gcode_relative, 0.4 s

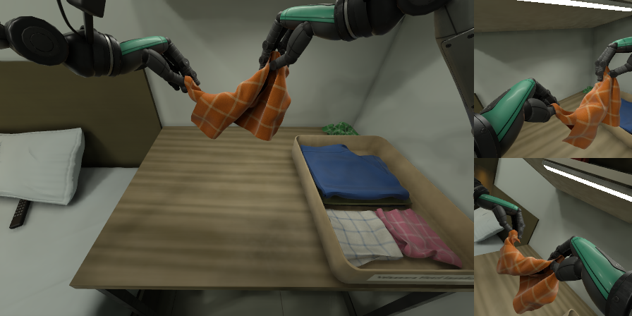R 534 -63 1180, 27 39 -88, 79 43 43, 0, tips 15 54 118, 20 60 126, 3 57 125, -13 51 122, -27 53 110. L 552 96 1150, 21 -63 -75, -89 19 -41, 0, tips 13 -45 123, 21 -53 126, 2 -50 125, -13 -47 122, -28 -49 110. Base. Head 0 32. Camera 154 0 1284, 76 0 -65, 0 -100 0

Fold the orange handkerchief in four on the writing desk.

T1 G91 G1 X0.2 Y-5.5 Z-5.1 A0.5 B1.5 C-0.4 S0.0
T2 G91 G1 X2.8 Y10.8 Z38.3 A10.9 B-5.4 C-1.6 S0.1
